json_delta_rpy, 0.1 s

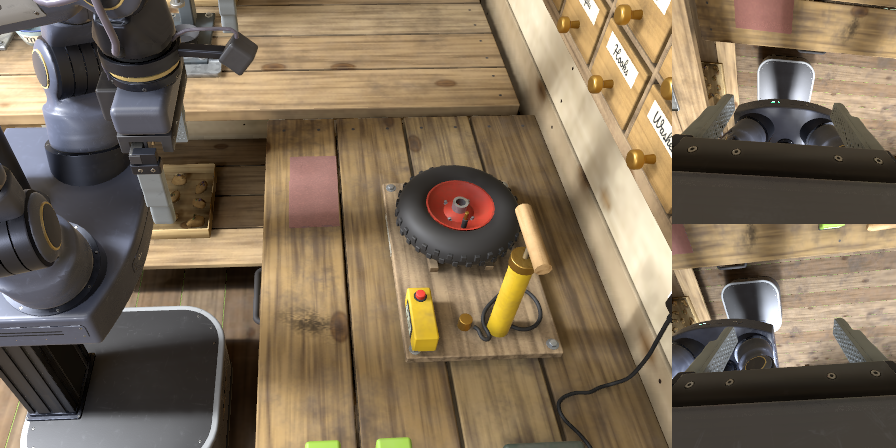R 332 -298 446, 0 0 -100, 0 -100 0, 110. L 375 41 446, 0 0 -100, 0 -100 0, 110. Camera 473 -778 901, 4 66 -75, 100 -5 2

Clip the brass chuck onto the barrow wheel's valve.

{"right": {"position": {"x": 0.5, "y": -0.2, "z": 0.3}}, "left": {"position": {"x": 0.5, "y": -0.3, "z": 0.4}}}
